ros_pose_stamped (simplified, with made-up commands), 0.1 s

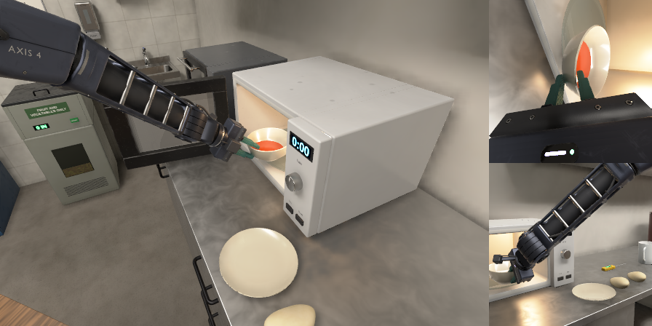R 321 815 105, 56 55 -62, 44 43 79, 26. Camera 550 168 546, -30 76 -58, 94 34 -5
pose: {position: {x: 0.3209, y: 0.8146, z: 0.1053}, orientation: {x: 0.346, y: 0.829, z: 0.405, w: 0.169}}
gripper: {position: 0.0259}

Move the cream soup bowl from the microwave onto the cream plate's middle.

pose: {position: {x: 0.3015, y: 0.7480, z: 0.1060}, orientation: {x: 0.355, y: 0.824, z: 0.405, w: 0.178}}
gripper: {position: 0.0236}
